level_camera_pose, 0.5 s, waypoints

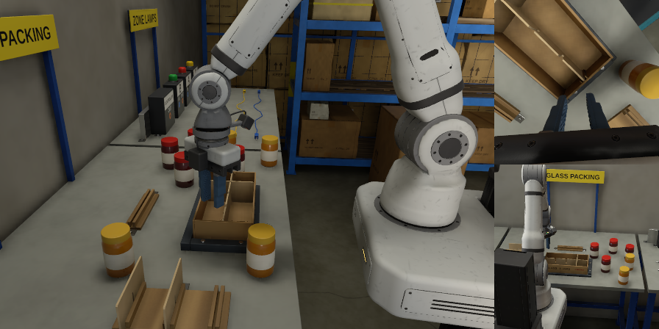R -62 362 645, 0 100 1, 74 1 -67, 28. Base. Camera 479, 1 41 91, 100 -2 0
R485591411500600501574501433028 B500500500

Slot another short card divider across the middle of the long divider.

R474593375500600500599500487028
